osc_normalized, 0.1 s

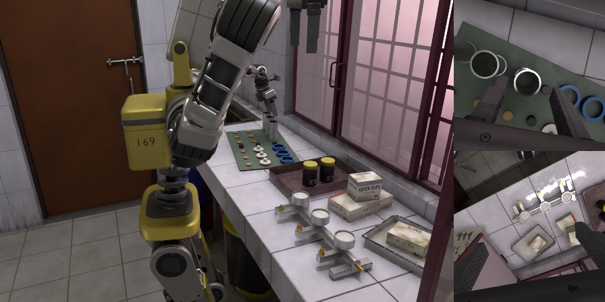R 303 -157 1396, 0 0 -100, 0 100 0, 110. L 437 657 981, 34 6 -94, 21 -98 1, 54. Base. Camera 40 -963 1506, 10 91 -40, 99 -12 -4

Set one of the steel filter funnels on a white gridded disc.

[0.000, 0.000, 0.000, 0.000, 0.000, 0.000, -1.00, 0.000, 0.000, 0.000, 0.000, 0.000, 0.000, 0.01, 0.000, 0.000, 0.000]
